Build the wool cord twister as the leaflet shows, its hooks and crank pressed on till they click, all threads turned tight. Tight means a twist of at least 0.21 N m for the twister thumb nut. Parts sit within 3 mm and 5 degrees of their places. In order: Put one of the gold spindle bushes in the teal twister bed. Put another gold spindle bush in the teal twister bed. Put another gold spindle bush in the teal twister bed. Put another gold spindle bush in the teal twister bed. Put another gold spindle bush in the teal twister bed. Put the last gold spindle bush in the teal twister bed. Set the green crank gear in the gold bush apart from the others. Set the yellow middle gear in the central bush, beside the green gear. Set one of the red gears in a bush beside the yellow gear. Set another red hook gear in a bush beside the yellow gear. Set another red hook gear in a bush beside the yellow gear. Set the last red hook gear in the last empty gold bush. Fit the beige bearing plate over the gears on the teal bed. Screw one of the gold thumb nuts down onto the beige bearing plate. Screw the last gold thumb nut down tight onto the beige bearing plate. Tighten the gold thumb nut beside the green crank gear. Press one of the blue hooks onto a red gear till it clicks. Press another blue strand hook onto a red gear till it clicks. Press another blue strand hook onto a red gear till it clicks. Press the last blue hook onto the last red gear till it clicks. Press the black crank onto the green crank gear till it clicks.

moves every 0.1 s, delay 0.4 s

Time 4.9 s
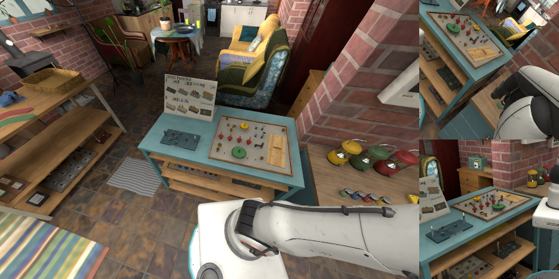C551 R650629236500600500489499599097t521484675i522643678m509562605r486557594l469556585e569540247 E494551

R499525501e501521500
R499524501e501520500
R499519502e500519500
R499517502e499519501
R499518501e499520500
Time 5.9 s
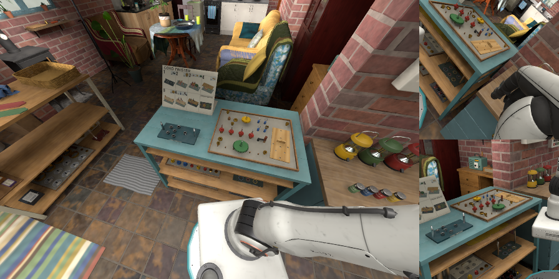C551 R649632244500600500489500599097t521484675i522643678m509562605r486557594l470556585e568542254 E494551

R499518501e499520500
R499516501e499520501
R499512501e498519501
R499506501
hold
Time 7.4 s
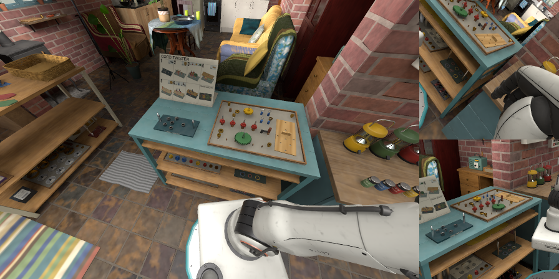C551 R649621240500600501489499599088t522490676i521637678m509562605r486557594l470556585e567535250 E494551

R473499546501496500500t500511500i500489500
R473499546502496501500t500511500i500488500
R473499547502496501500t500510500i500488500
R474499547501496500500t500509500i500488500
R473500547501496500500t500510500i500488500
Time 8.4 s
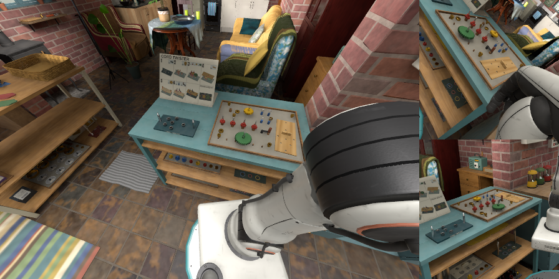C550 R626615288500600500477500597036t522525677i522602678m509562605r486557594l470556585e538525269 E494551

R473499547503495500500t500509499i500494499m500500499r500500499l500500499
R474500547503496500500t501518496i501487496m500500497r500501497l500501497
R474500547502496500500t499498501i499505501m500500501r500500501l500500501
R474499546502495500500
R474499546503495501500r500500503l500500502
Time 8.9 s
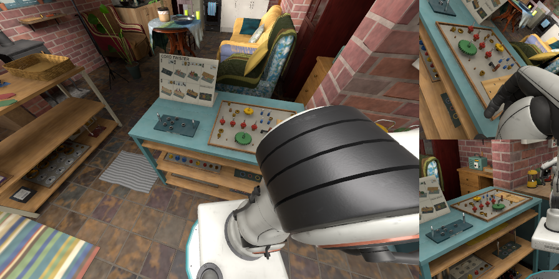C550 R611615314499600500468500595019t522537676i523592677m509561604r486557593l470556584e528525266 E494551

R474499547503496501500r500500501l501500500
R475499546503496500500
R474499546503495500500
R474499547503495501500
R474500547503496501500
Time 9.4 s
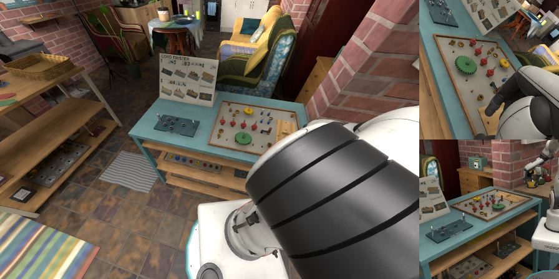C550 R596615342499600500459500591023t521535677i522597678m509562606r486557594l469556584e529525262 E494551

R474499547503496500500
R474499546503495500500
R474499546503495501500
R475499547503496501500
R475499546503496500500
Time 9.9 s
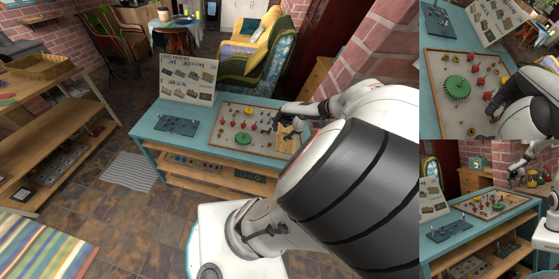C550 R582615365498600500452499588024t521535677i522598678m509562606r486557594l470556584e537525265 E494551

R474499547503496501500
R473499548503496501500
R474500547502496501500
R474500547502496500500
R474502547503497500500
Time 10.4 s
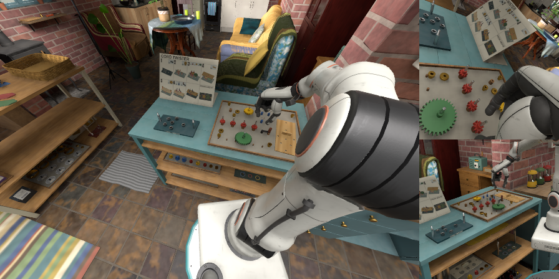C550 R568615390498600501444498583024t521535677i522598678m509562606r486557594l470556584e545525278 E494551

R474505546503497501500
R477515542502497501500
R480527537502497501500
R486537526502497501500
R492541515503497501500
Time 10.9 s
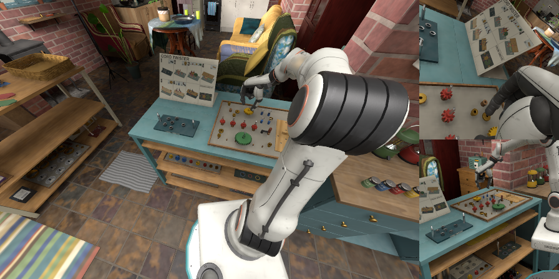C550 R554616415498600501438498579024t521535677i522598678m509562606r486557594l470556584e549530297 E494551

R497536507
R500526502502500500500
R501512499
R500504499
hold
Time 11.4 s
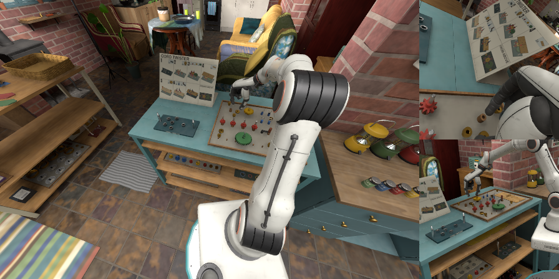C550 R545633430497600502434497575024t521535677i522598678m509562606r486557594l470556584e551537312 E494551

hold
R501499499
hold
hold
R500498498
hold
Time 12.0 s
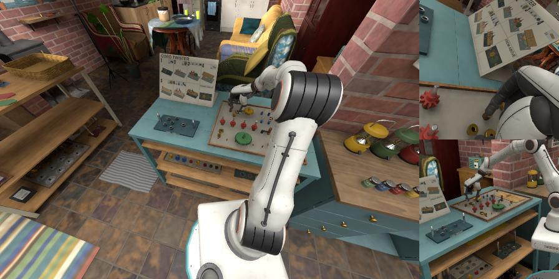C550 R545638430497600503434496575024t521535677i522598678m509562606r486557594l470556584e551538313 E494551

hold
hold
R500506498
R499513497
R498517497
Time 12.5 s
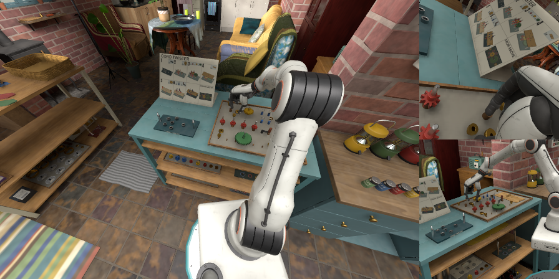C550 R546638430497600503434496575024t521535677i522598678m509562606r486557594l470556584e551538313 E494551

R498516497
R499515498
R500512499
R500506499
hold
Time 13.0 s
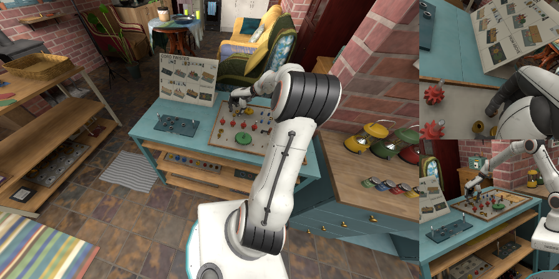C550 R545645429497600503434496575024t521535677i522598678m509562606r486557594l470556584e551539314 E494551

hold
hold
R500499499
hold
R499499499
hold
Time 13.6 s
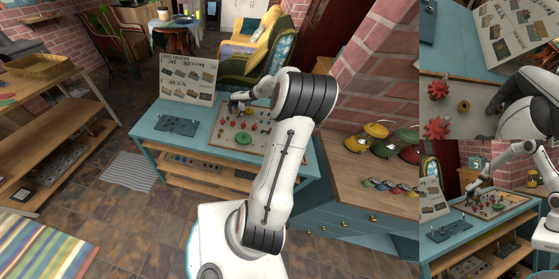C550 R545648429497600503434496575024t521535677i522598678m509562606r486557594l470556584e552539315 E494551

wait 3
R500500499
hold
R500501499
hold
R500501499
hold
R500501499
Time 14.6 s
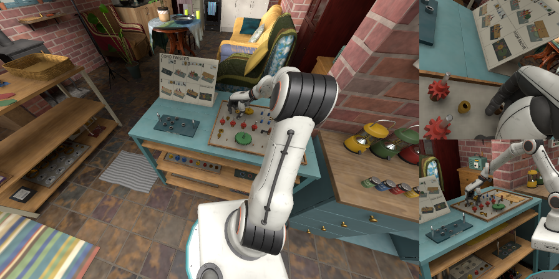C550 R544649429497600503434496575024t521535677i522598678m509562606r486557594l470556584e551539315 E494551

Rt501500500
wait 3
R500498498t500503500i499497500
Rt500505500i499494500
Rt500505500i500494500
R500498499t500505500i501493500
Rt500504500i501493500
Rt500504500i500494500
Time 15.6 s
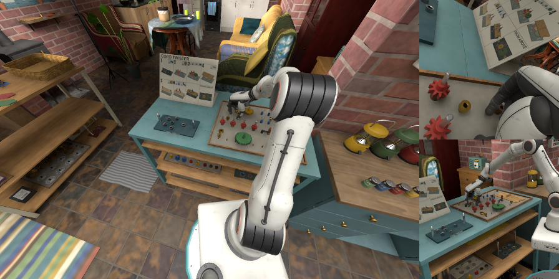C550 R544649429497600503434496575020t521537677i521596678m509561605r486557594l470556584e551539315 E494551

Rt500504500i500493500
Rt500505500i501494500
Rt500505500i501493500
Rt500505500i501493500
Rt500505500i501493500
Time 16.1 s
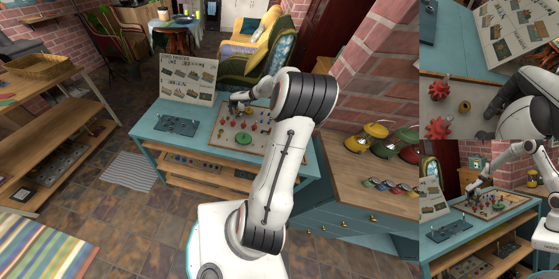C550 R544648429497600503434496575008t522544677i522586679m509561606r486557594l470556584e551539315 E494551

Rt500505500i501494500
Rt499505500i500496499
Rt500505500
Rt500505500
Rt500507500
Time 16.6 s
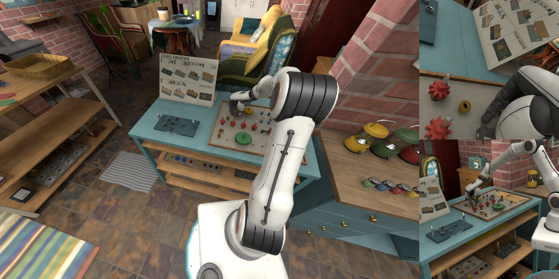C550 R544648429497600503434496575000t522552677i524576679m509561606r486557594l470556584e551539315 E494551

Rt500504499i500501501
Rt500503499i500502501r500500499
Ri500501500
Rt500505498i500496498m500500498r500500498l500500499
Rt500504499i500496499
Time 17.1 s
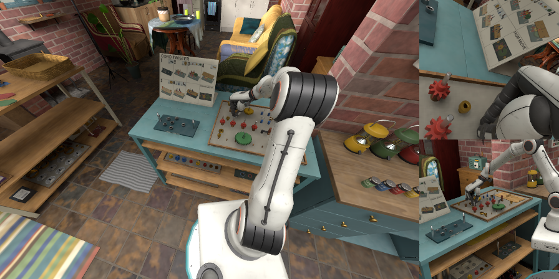C550 R544648429497600503434496575000t521555678i524572678m509561606r486557594l470556584e551539315 E494551

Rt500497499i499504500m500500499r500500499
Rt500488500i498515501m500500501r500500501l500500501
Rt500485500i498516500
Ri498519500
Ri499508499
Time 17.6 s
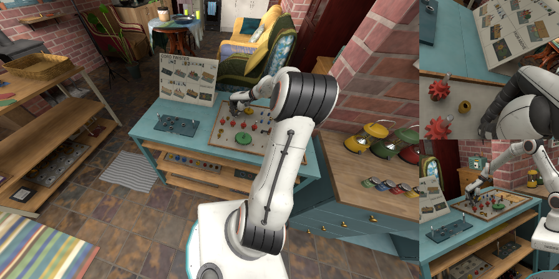C550 R544648429497600503434496575000t521556677i523575679m509562604r486557592l470556583e551539315 E494551

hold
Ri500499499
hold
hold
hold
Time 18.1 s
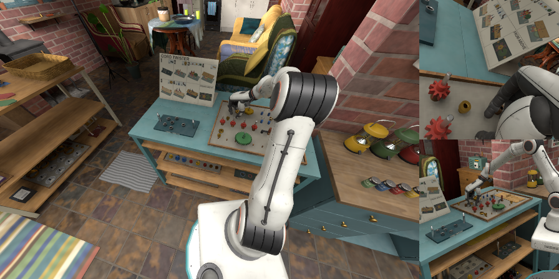C550 R544648429497600503434496575014t521541677i522591678m509562605r486557593l470556584e551539315 E494551

R500497499
R500494499t500496500i500505500m499500500
R500490499t500494500i500507500
R500486499
R500481499500499500500
R500479499500498500500i500501500
R500482499500496501500
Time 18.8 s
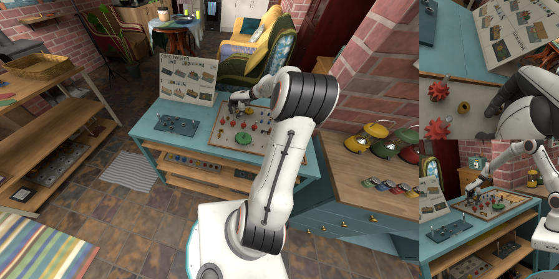C550 R545646429497600503434496575021t521537677i522596678m508562605r486557593l470556584e551539314 E494551

R501492499500496500500
R501504499500498500500
R499510499
R500507499
hold
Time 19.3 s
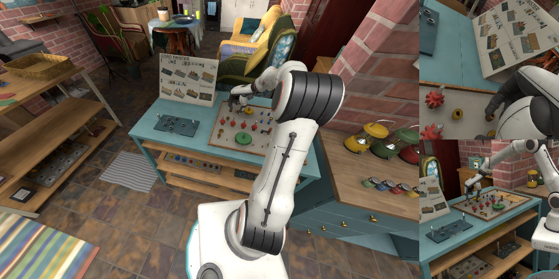C550 R545638429497600504430495571024t521535677i522598678m508562605r486557593l470556584e551537313 E494551

R500499499
hold
R497499497500498500500
R492499493500495500500
R486499489500491500500
R482499487500488500500
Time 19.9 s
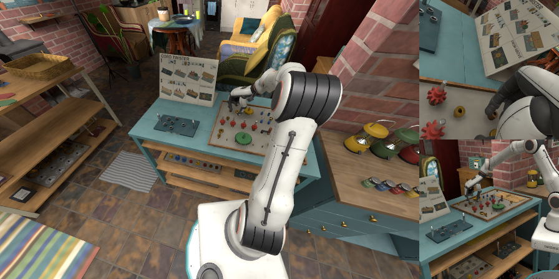C550 R544641429497600503430495571024t521535677i522598678m508562605r486557593l470556584e551538314 E494551

R481499487500488500500
R483499488500491500500
R488499491
R494499495499499501500
hold
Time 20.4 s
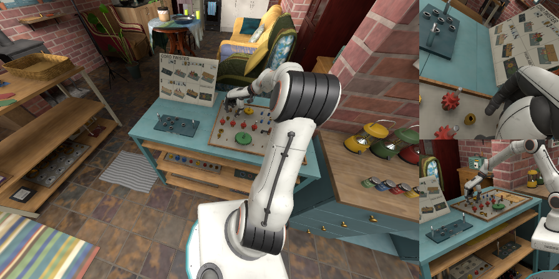C550 R537641423496600503419495558024t521535677i522598678m508562605r486557593l470556584e550538313 E494551

hold
hold
R501507498t501506500i500496500
R502515498
R502517499i500496500
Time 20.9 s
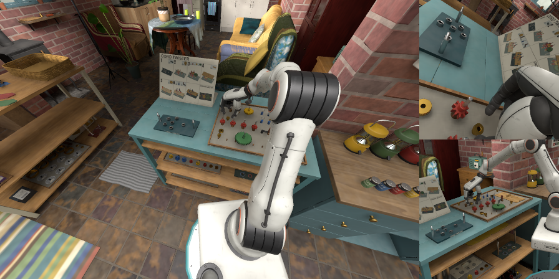C550 R533641421496600503417495555024t521535677i522598678m508562605r486557593l470556584e549537312 E494551

R500512500
R500507499t500505499i500494499m500500497r500500497l501500497
Rt500501500i500499500m500500501r500500501l501500500
Rt500504499i500496499m500500499r500500499l500500499
Rt499500500i499500500m499500502r500500502l500500502
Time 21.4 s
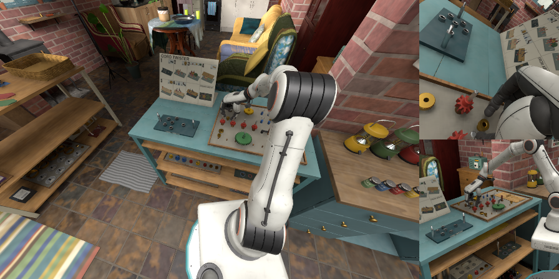C550 R534647421496600502417495555016t522541677i523594678m508562605r486557593l470556584e550539315 E494551

Rt500503500i500497500
hold
Rt500503500i501497500
Rt500503500i501496500
Rt500503500i501496500
Rt500503500i500496500
Rt500501499i499499499
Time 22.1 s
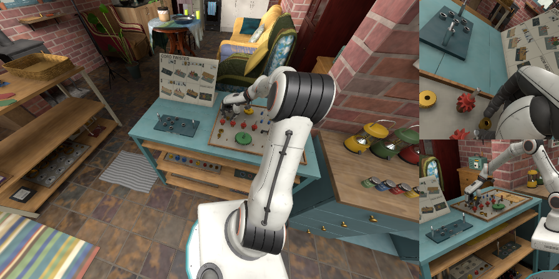C550 R534648421496600503417495555009t522546676i523590678m507561605r486557594l470556585e550539315 E494551

Rt500504498i499495498m501501497r500500497l500500497
Rt500505498m501500495r500500496l501500496
Rt500505499r500500496
Rm500500495r500500496l501501496
Ri500496499m501500496r500500496
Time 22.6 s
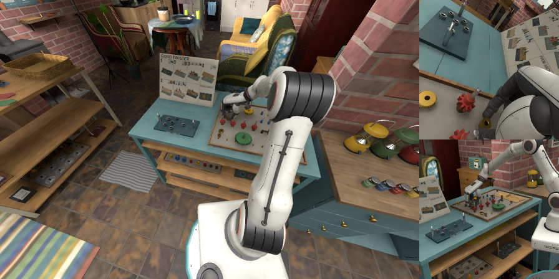C550 R534648421496600503417495555006t522547676i523587678m508562605r486557593l470556584e550539315 E494551

Rm501500496r500500496l501501497
Rm500500496r500501496l500501497
Rt500504499i500497499m500500497
Rt500501500i500499500m500500501r500500501l500500501
Rt500499500i500501500m500500503
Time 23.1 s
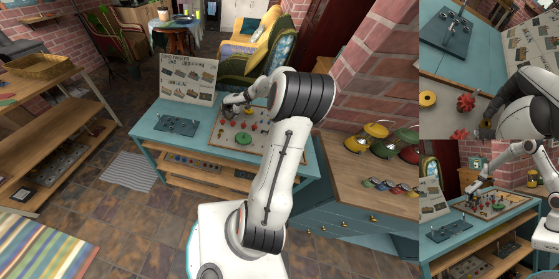C550 R534648421496600503417495555006t521548676i523587678m509562598r486557587l470557579e550539315 E494551

Rt500498500i500501500
Rt500498500i500502500r500500501
Rt500497500i500502500
Rt500497500i500502500l500500501
Rt500497500i499502500m500500503r500500503l500500502
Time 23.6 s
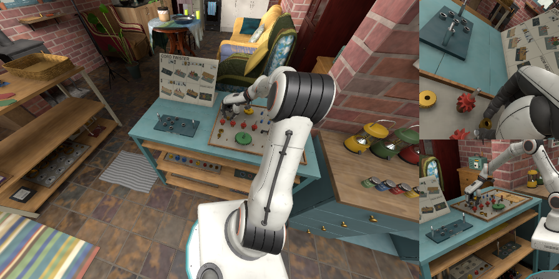C550 R534648421496600503417495555008t521546676i523588678m509562597r487557586l470557578e550539315 E494551

Rt500497500m500499505l501498504
R500498499m500499505r499500503l501498504
R500496499t500496500i499503500m500500503r499500503l500499504
R500491499t501493500i500506500m499501503r499500503
R500487499r500500503
